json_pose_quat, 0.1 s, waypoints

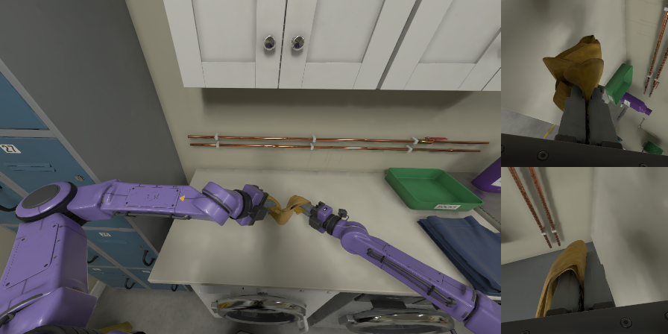R 576 -89 134, 63 75 -21, -14 -16 -98, 8. L 450 21 258, 57 -53 -63, 54 -33 77, 7. Base. Head 11 40. Camera 133 17 673, 75 15 -64, 20 -98 0
{"right": {"position": [0.576, -0.089, 0.134], "rotation": [0.592, -0.730, 0.267, -0.215], "gripper": 0.008}, "left": {"position": [0.450, 0.021, 0.258], "rotation": [0.407, 0.803, 0.411, 0.144], "gripper": 0.007}, "base": [0.000, 0.000, 0.000], "head": [0.200, 0.700]}

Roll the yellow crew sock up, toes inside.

{"right": {"position": [0.575, -0.089, 0.134], "rotation": [0.596, -0.722, 0.290, -0.198], "gripper": 0.006}, "left": {"position": [0.451, 0.021, 0.255], "rotation": [0.408, 0.806, 0.404, 0.142], "gripper": 0.005}, "base": [0.000, 0.000, 0.001], "head": [0.196, 0.701]}
